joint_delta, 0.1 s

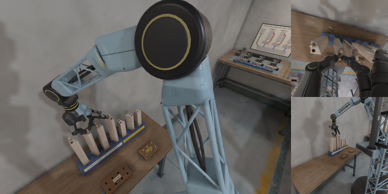R joints -22 23 33 105 -21 57 109, 490 445 336, 7 -5 -100, 71 -70 9, 5, tips 0 -15 176, 30 113 167, 0 14 178, -30 116 165. Torso joints 467. Base. Camera 25 192 909, 76 -10 -64, -13 -99 0

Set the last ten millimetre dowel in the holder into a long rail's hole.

R498503498503498495502495t500516493i500502499m500475487r500498501 B500500500
